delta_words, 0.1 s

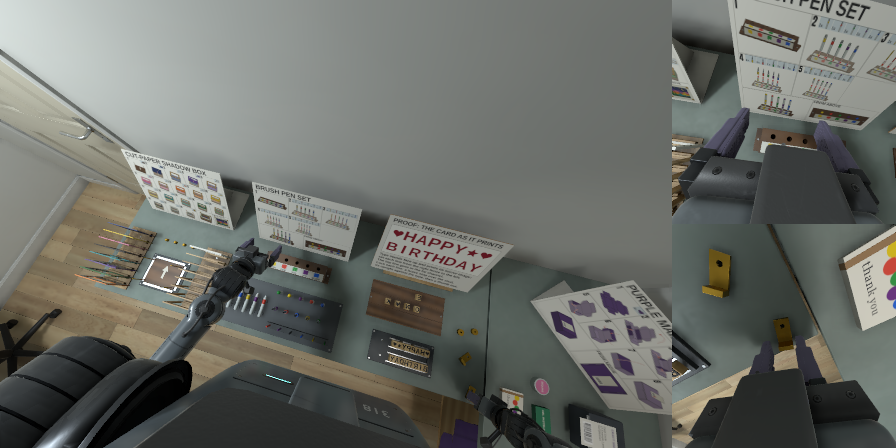R 502 959 -347, 0 100 0, 82 0 -57, 33. L -250 776 173, 18 74 65, 96 0 -26, 94. Base. Camera 1005, 0 95 31, 100 0 0

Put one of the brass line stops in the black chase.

R down 3 tipaway 0 L right 0 B500500500
